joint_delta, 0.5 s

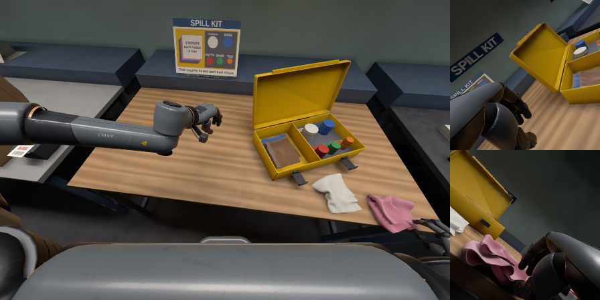R joints -22 29 71 60 112 -74 -95, 205 -717 36, 70 -8 -71, 71 -8 70, 19, tips 17 29 123, 25 65 125, 6 64 124, -13 40 67. L joints 82 73 -102 133 15 -40 88, 524 45 236, 23 -13 -96, -82 51 -26, 23, tips 17 -27 124, 25 -67 125, 6 -66 124, -13 -40 67. Torso joints 712. Base. Head 0 55. Camera 122 0 656, 57 0 -82, 0 -100 0

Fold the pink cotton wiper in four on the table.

R505499496504497506503501t500500500i500501500r500500500 L500500500500500500500501t500500500i500500500m500500500r500500499 B500500500
